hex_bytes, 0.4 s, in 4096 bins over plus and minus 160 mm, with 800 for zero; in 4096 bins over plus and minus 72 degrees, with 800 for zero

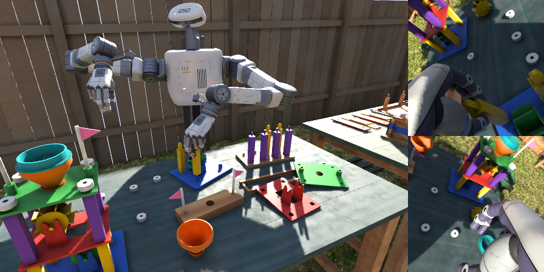R -354 228 828, 0 100 0, 5 0 -100, 52, tips 15 13 124, 24 80 125, 6 80 125, -10 40 66, -21 39 60. L -44 390 765, 0 100 0, 73 0 68, 17, tips 15 -30 124, 24 -62 125, 7 -62 125, -10 -42 56, -22 -42 51. Base. Camera 529, -1 40 92, 100 4 0

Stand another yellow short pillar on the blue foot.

80080080080080080074C8008008008008008008008008008008008008008008008008038F98007FF815F9F800800800800800800800800800800800800800800800800800800
